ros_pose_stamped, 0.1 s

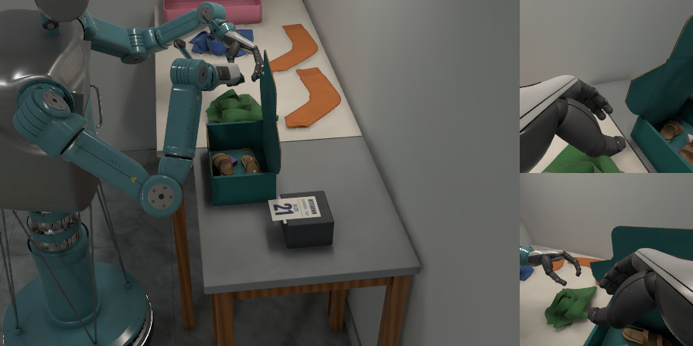R 486 -1 257, -12 73 -67, 99 17 0, 35, tips 15 22 124, 21 72 125, 4 72 126. L 569 185 164, -13 -75 -65, -98 18 0, 40, tips 15 -19 124, 21 -74 125, 4 -74 125. Base. Camera 387 -1530 1119, 10 79 -60, 99 -13 0
right_pose: {position: {x: 0.4859, y: -0.0009, z: 0.2569}, orientation: {x: -0.588, y: -0.700, z: -0.262, w: 0.309}}
right_gripper: {position: 0.0350}
right_thumb: {thumb_x: 0.0153, thumb_y: 0.0217, thumb_z: 0.1245}
right_index: {index_x: 0.0211, index_y: 0.0717, index_z: 0.1254}
right_middle: {middle_x: 0.0037, middle_y: 0.0718, middle_z: 0.1256}
left_pose: {position: {x: 0.5693, y: 0.1855, z: 0.1641}, orientation: {x: 0.583, y: -0.697, z: 0.269, w: 0.319}}
left_gripper: {position: 0.0403}
left_thumb: {thumb_x: 0.0153, thumb_y: -0.0192, thumb_z: 0.1242}
left_index: {index_x: 0.0210, index_y: -0.0745, index_z: 0.1253}
left_middle: {middle_x: 0.0043, middle_y: -0.0744, middle_z: 0.1253}
base: {forward: 0.0000, left: 0.0000, turn_left: 0.000}

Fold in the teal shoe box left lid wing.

right_pose: {position: {x: 0.5075, y: -0.0153, z: 0.2854}, orientation: {x: -0.591, y: -0.708, z: -0.255, w: 0.290}}
right_gripper: {position: 0.0263}
right_thumb: {thumb_x: 0.0153, thumb_y: 0.0267, thumb_z: 0.1245}
right_index: {index_x: 0.0211, index_y: 0.0667, index_z: 0.1254}
right_middle: {middle_x: 0.0037, middle_y: 0.0658, middle_z: 0.1256}
left_pose: {position: {x: 0.6007, y: 0.1763, z: 0.1743}, orientation: {x: 0.574, y: -0.678, z: 0.304, w: 0.346}}
left_gripper: {position: 0.0401}
left_thumb: {thumb_x: 0.0155, thumb_y: -0.0194, thumb_z: 0.1242}
left_index: {index_x: 0.0210, index_y: -0.0749, index_z: 0.1253}
left_middle: {middle_x: 0.0042, middle_y: -0.0741, middle_z: 0.1254}
base: {forward: 0.0001, left: -0.0002, turn_left: 0.000}
